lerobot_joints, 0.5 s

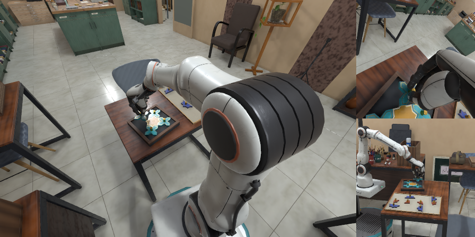R joints -3 -2 117 21 40 -61, 585 110 96, 3 0 -100, 85 53 2, 3, tips 21 54 177, 34 78 178, 9 80 178, -14 58 89, -30 56 81. Torso joints 295. Base. Camera 15 127 612, 64 -26 -73, -37 -93 0
{"j1.pos": -2.7, "j2.pos": -2.0, "j3.pos": 116.8, "j4.pos": 21.3, "j5.pos": 40.0, "j6.pos": -61.3, "grip.pos": 2, "thumb_x.pos": 21.1, "thumb_y.pos": 54.4, "thumb_z.pos": 176.8, "index_x.pos": 33.8, "index_y.pos": 78.5, "index_z.pos": 177.7, "middle_x.pos": 9.1, "middle_y.pos": 79.7, "middle_z.pos": 178.4, "ring_x.pos": -13.8, "ring_y.pos": 57.5, "ring_z.pos": 88.7, "little_x.pos": -30.0, "little_y.pos": 56.4, "little_z.pos": 80.5, "t1.pos": 295.2, "forward.pos": 0.0, "left.pos": 0.0, "turn_left.pos": 0.0}

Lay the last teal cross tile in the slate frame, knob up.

{"j1.pos": -2.8, "j2.pos": -0.3, "j3.pos": 118.7, "j4.pos": 28.0, "j5.pos": 39.6, "j6.pos": -70.9, "grip.pos": 0, "thumb_x.pos": 21.2, "thumb_y.pos": 56.9, "thumb_z.pos": 176.2, "index_x.pos": 33.6, "index_y.pos": 77.3, "index_z.pos": 177.3, "middle_x.pos": 9.0, "middle_y.pos": 77.4, "middle_z.pos": 177.8, "ring_x.pos": -13.9, "ring_y.pos": 57.6, "ring_z.pos": 88.5, "little_x.pos": -29.5, "little_y.pos": 56.4, "little_z.pos": 80.5, "t1.pos": 295.3, "forward.pos": 0.0, "left.pos": 0.1, "turn_left.pos": 0.0}
